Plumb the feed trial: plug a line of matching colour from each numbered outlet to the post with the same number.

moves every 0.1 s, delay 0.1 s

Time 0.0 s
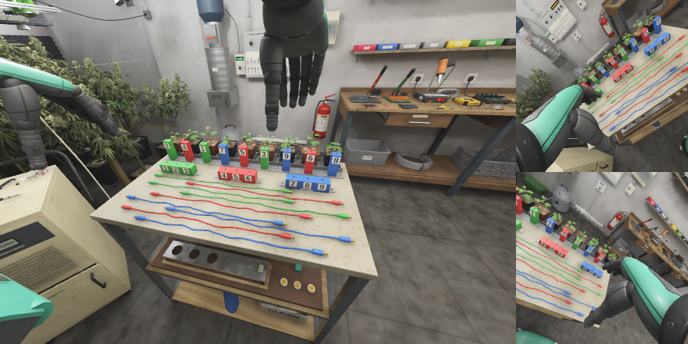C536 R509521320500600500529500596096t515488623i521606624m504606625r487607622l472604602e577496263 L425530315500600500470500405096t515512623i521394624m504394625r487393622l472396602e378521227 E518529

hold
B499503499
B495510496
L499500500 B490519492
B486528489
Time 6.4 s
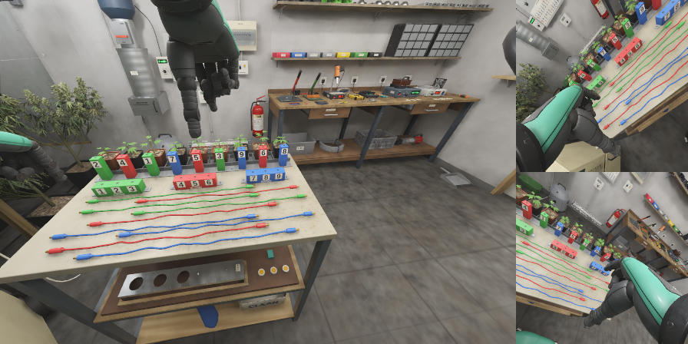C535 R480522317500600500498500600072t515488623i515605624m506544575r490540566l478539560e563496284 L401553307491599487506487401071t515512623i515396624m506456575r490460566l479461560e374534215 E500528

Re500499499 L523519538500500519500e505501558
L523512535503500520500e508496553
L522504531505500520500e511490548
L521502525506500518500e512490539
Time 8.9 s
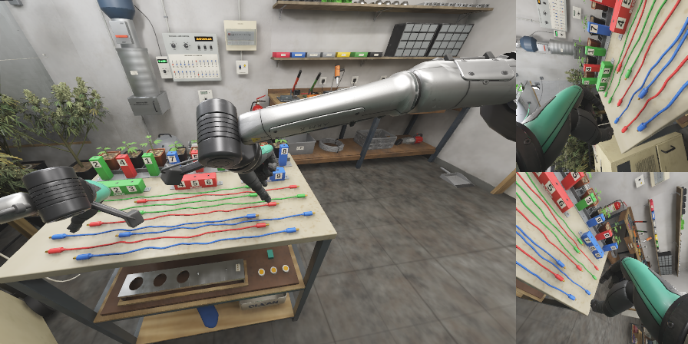C535 R506569326546589506490499599022t515520625i515569625m506544574r490540566l478539560e569506289 L396584316434575490515500401022t515480625i515429626m506457574r490460566l479461560e374539233 E500528

R523545507501498486500t501511497i502485496m500500497r500500498l501501498 L488520490t501493498i501510497m500500499r500499499l500499499
R522541506501498488500t500503500i499500500m501500500r501500500l501500500 L490519492500500502500t500498500i500502500m501500500r500499500
R520536505501498490500t500508499i500495499m500500499r500500499l500500499e497516507 L492518494m500500501
R518531505501498492500t499497501i499507502m500500502r500500501l500500501e497516506 L493517495i499498501m500500501r500500501
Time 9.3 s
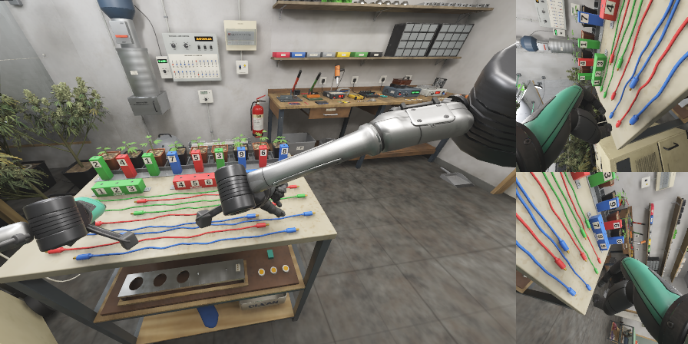C535 R515585328561579508487500599008t516528623i516559623m506544573r490540565l479539559e567512292 L391591312432572490515500401013t516475624i516438624m506457574r490460565l478461559e373540228 E500528

R515525505501499494500t499498501e499513505 L494514495500500501500t500489498i501510497m500500498r500500499l501500499
R512521503500499495500m500500501 L496513496t499498500i499499500m500500499r500501500l500501501
R507510502 L497505498
Lt500504501m500500501r500500501
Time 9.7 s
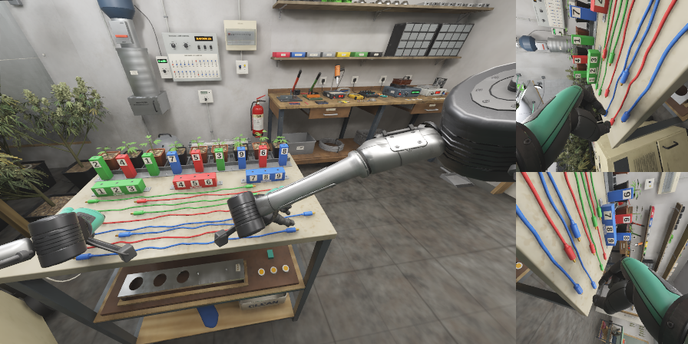C535 R522597330569572511485500599011t515528624i516564625m506544575r490540566l479539559e566517294 L388598310430571490515500401006t515469624i516441624m507457574r490459565l479460559e373540226 E500528

hold
L501500500i500499500
hold
hold
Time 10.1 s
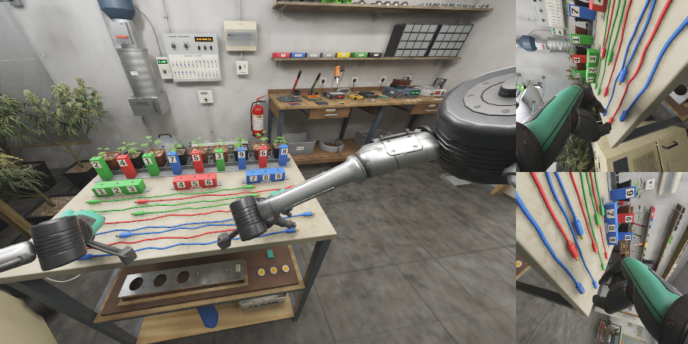C535 R523599331570571511484500599012t515527625i515565625m506544575r490540566l479539560e566518295 L388599310430571490515500401012t515472624i515435625m507456574r490460566l478461560e373541226 E500528

R500510497 L500510499500499500500
R499520494501499499500e498518505 L500520497
R499524495e500525506 L500524498
R500520497500500500500e501520504 L500520499
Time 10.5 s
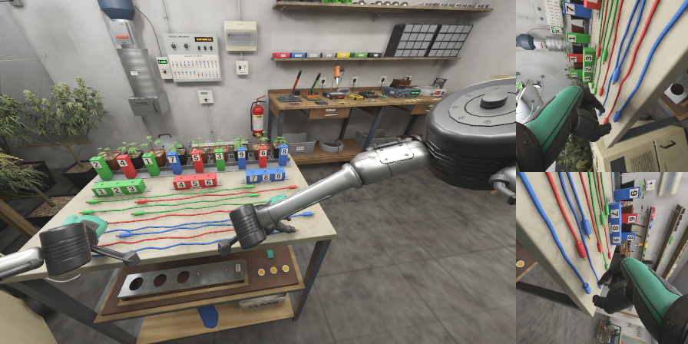C535 R523604330570570512483500599012t515527625i515565625m506544575r490540566l479539560e565521295 L388604309430571489516500401012t515472624i515435625m507456574r490460566l478461560e373541228 E500528

R500515499e499511502 L500515500
R500511499e498508502 L500511499
R500507499 L500506499
hold
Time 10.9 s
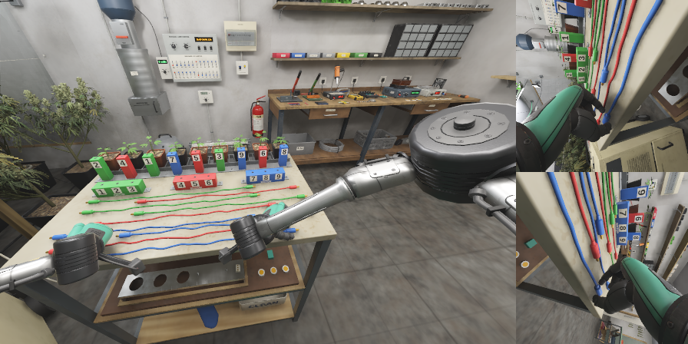C535 R523610329570571512484500599012t514527625i515565625m506544575r490540566l479539560e564527297 L388610309430571489516500401012t514472624i515435625m507456574r490460566l478461560e373541230 E500528

Ri500501500
Rt502500500
L500501500
L500502500
hold
Rt502501499i500501500 L500503500500499500500t502501500
hold
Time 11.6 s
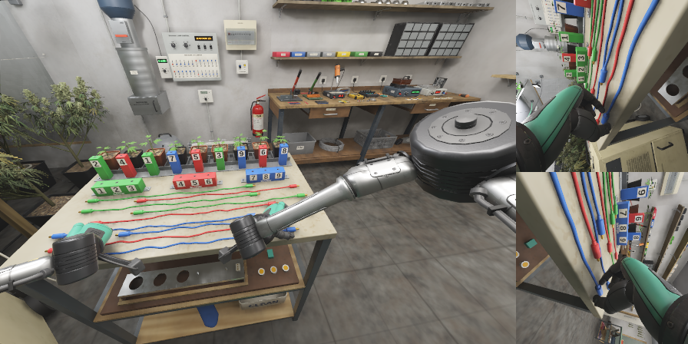C535 R523610329570571512484500599012t514528624i515565625m506544575r490540566l479539560e564527297 L388610309430571489516501401012t514472624i515434625m507456574r490460566l478461560e373542230 E500528

Rt503501500 L499502500499500500500
Lt503500500
Rt502504499i501496499m500500499
Rt502512497i502488497m500500497r500500497l500500498 Lt502498500i500502500
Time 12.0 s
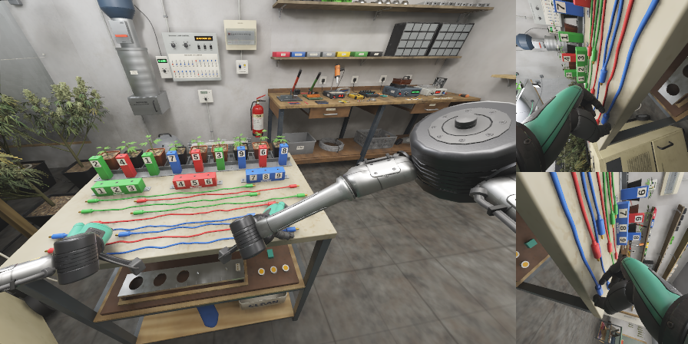C535 R523610329570571512484500599012t514528624i515566625m506544575r490540566l479539560e564527297 L388610309430570489516500401012t514472624i515435625m507456574r490460566l478461560e373542230 E500528

R500501501t503521493i504479493 Lt501495500i500505500
R499500500t503523491i504477490m500500497r500500497l501500497 L500501500i501505500
Rm500500497r500500497 Lt501495500i501506500
Rt502520492i504479491m500500497r500500497l501501498 Lt501496500i501507499
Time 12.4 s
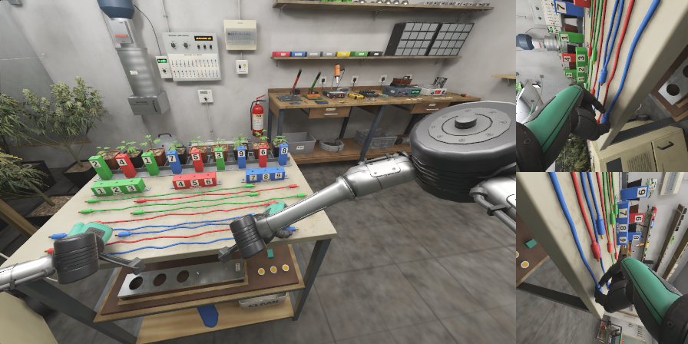C535 R523610329570571512484500599000t515536622i516559623m507544571r490540563l479539557e564527297 L388610309430570489516500401007t514469624i515436626m507457574r490460566l478461560e373542230 E500528

Rt501513496i502486495m500500497r500500497l500500498 Lt500496500i501508499
R500500500t501510497i502488496m500500497r500500497l500500498 Lt500496500i501508499
Rt501505499i501493498m500500497l500500498 Lt501500500i500504499
Rm500500497r500501497l500501498 Lt501490497i502512496m500500499r500500499l501499499
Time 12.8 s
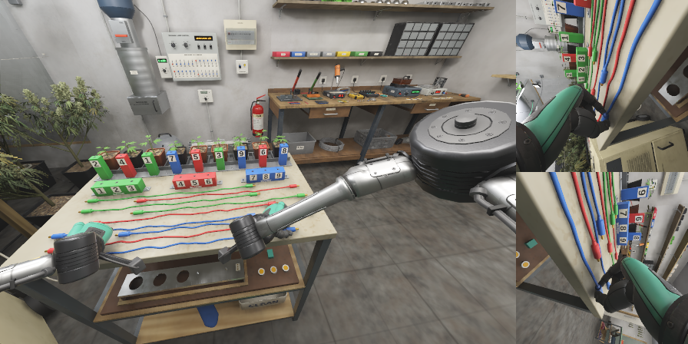C535 R523610329570571512484500599001t515535623i516559624m507544567r490540559l479540554e564527297 L388610309430571489516500401003t515466625i515439626m507457574r490460566l478461560e373542230 E500528

Rt501509497i501491497m500500497l500501498 Lt502480492i504522491m500500497r500500497l501500497
R500499500t502513496i502488496l500501498 L499501498t504473488i506528486l501500497
R499495500t502511497i502490497m500501498r499501499 L500496498m500500497r500500497l501500497
R499488500t501507498i501493498l500501499 L501489499i505529486m500500497r500500497l501500497
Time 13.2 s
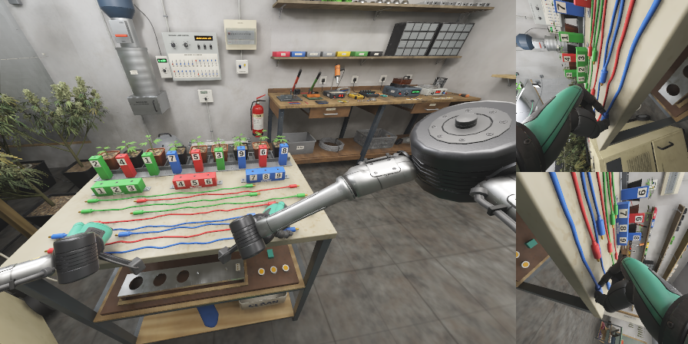C535 R523609329570571511484500599001t515535623i516559624m507544564r490541557l478541552e564527296 L388610309430571489516500401000t515464624i516441625m507456572r490460564l479461557e373542230 E500528

R498479500r500501499 L502479500t503477490i505525489m500500497
R498475499t501509497i501491497r500501499 L503475500t502485495i503517494m500500497r500500497l500500498
R498482499r500502499 L502482500t501489496i502513495m500500497r500500497l500500498
Lm500500497l500500498
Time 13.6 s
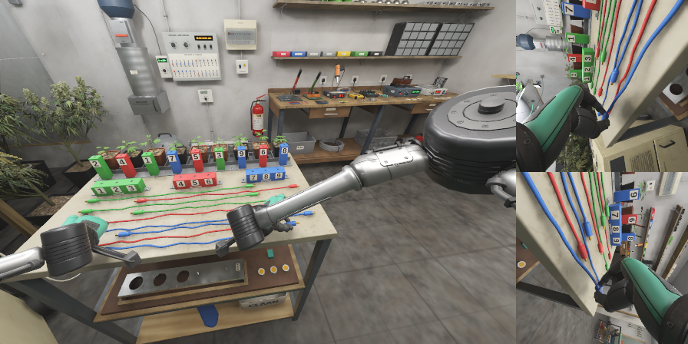C535 R522601329570571512484500599002t515535623i516559624m507545563r490542556l478542551e565523296 L389602309430571489516500401000t515464624i516441626m507456568r491460560l479461554e373541228 E500528

Li502514495m500500497r499499497l500499498
Lm500500497
R501499501 L502499501501499499500
R504493502502503504500 L514490505503497495500m500499498r500499499l500499499
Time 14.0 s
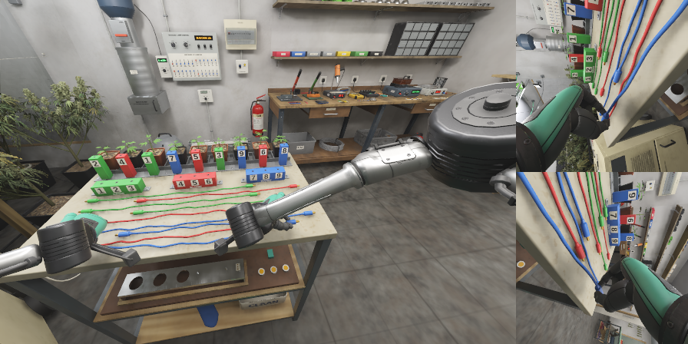C535 R522601329570571511484500599002t515535623i516559624m507545563r490543556l478542551e566522295 L389601309430571488516500401001t515465624i516441626m507456564r490459557l479460552e373541227 E500528

R507486505504505508500 L527480510506495490500
R510481507506507511500 L537473515509494487500t502486496i502515495r500498499l500499499
R512479508507508513500 L541471517510493485500t502488496i502513495e504493528
R513478510507509515500 L542472521510492484500
